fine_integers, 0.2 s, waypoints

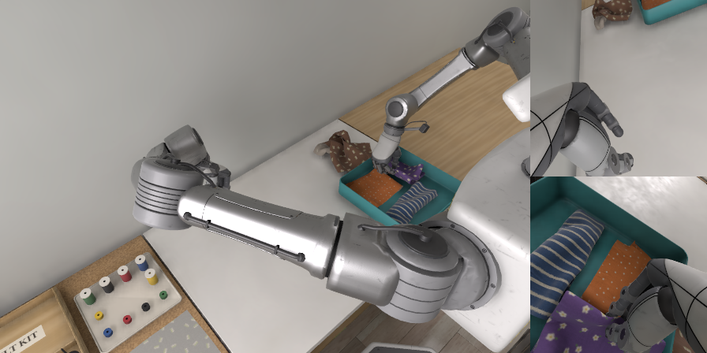R 501 -348 844, -9 -35 -93, 0 94 -35, 0, tips 16 36 133, 25 50 134, 5 50 135, -11 51 131. L 673 228 957, -20 28 -94, -32 88 34, 14, tips 15 -29 134, 16 -72 136, 7 -47 80, -11 -44 71. Base. Camera -22 549 1783, 58 -41 -70, -62 -79 -5
50112,-34816,84405,-183,-30048,5463,0,1617,3551,13312,2519,5017,13431,542,5008,13468,-1113,5150,13146,67269,22776,95737,5382,-29014,-4834,1378,1509,-2938,13401,1647,-7176,13572,685,-4697,7981,-1072,-4368,7145,0,0,0

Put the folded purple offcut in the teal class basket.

50066,-33898,83684,-216,-30031,5613,0,1700,5310,12736,2167,4026,12972,541,4441,13161,-1113,5242,13152,67274,22763,95684,5382,-29015,-4839,1357,1482,-2862,13408,1636,-7140,13569,673,-4708,8004,-1071,-4369,7123,0,-3,2
